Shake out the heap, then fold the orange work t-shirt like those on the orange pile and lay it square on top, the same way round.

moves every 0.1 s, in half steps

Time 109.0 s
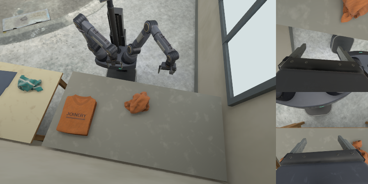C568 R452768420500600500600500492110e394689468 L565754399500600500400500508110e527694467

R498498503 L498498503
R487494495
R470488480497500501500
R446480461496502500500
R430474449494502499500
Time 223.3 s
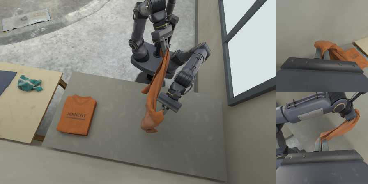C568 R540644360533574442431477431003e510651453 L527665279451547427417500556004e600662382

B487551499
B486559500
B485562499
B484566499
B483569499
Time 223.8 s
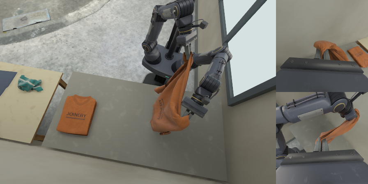C568 R571644355533574442431477432003e541651448 L557666273450547427417500556004e630662376

B483571500
B483571500
B483569499
B484565499
B486558499
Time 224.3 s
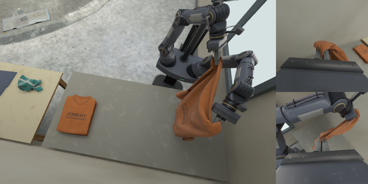C568 R608644348532575442431477432003e577651441 L594666266450547427418500557004e666662370

B487551500
B489543500
B491535500
B494526499
B496517499
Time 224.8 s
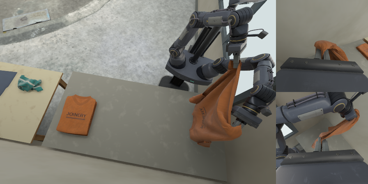C568 R629644344532575442431477432003e598651437 L615666262450547427418500557004e687662366

hold
hold
hold
hold
hold
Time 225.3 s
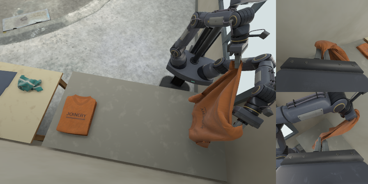C568 R629644344533574442430477432003e600651437 L615666262450547427418500557004e689662365

hold
hold
hold
R500498504 L500498504
hold
